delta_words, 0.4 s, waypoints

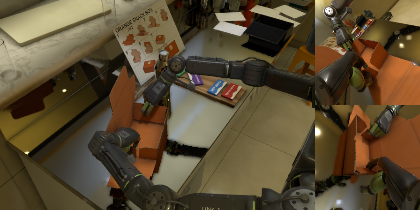R -24 850 913, -16 96 23, -70 5 -72, 63, tips 16 10 125, 23 88 126, 7 90 125, -10 41 62, -22 40 56. L -104 870 709, 2 98 21, -59 18 -79, 0, tips 18 -33 108, 19 -49 107, 6 -46 59, -10 -43 56, -22 -42 51. Base. Camera 911, -1 67 74, 100 1 0

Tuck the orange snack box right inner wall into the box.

R left 11 down 2 away 1 tipaway 1 ccw 13 tipleft 5 close 13t500506499i500493500m499493500r500500499l500500500 L right 3 down 23 near 5 tipnear 1 cw 1 tipright 2t502478486i504515488m500501503r500500500l501501501 B500500500
